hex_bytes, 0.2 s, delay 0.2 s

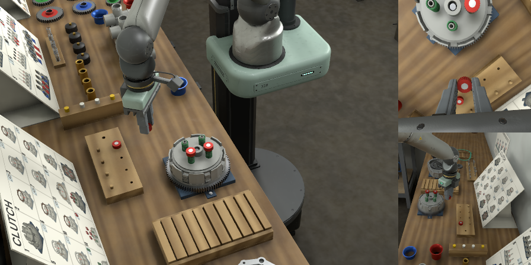R -165 882 979, 0 100 0, -29 0 -96, 21. Base. Camera 1024, -3 68 73, 100 5 0

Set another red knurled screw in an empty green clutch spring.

98D88A82D8057F92A5FFF800800800
